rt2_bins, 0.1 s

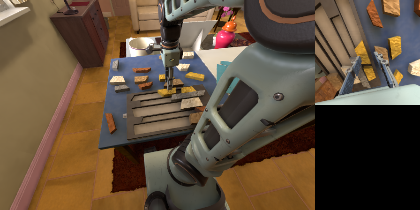R 390 -9 881, -1 -6 -100, 100 -6 -1, 49. Base. Camera -8 122 1252, 58 -10 -81, -18 -98 0

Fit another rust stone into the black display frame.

0 149 137 127 129 128 126 165 128 128 128
